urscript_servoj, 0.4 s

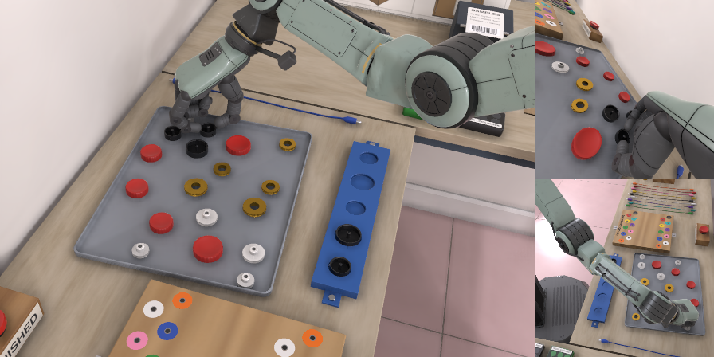R joints 53 44 47 35 -78 -71, 586 -471 10, 0 0 -100, 97 26 0, 12, tips 22 33 129, 24 76 131, 8 53 89, -14 48 79. Torso joints 618. Camera 563 356 681, -8 -72 -69, -100 6 5
servoj([0.9258, 0.7714, 0.8266, 0.6060, -1.3671, -1.2455])
rq_move(228)
set_thumb([0.022, 0.033, 0.129])
set_index([0.024, 0.076, 0.131])
set_middle([0.008, 0.053, 0.089])
set_ring([-0.014, 0.048, 0.079])
set_torso([0.618])

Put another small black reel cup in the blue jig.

servoj([0.9266, 0.7584, 0.8836, 0.6015, -1.4040, -1.2207])
rq_move(255)
set_thumb([0.023, 0.039, 0.127])
set_index([0.025, 0.070, 0.129])
set_middle([0.008, 0.053, 0.083])
set_ring([-0.014, 0.049, 0.074])
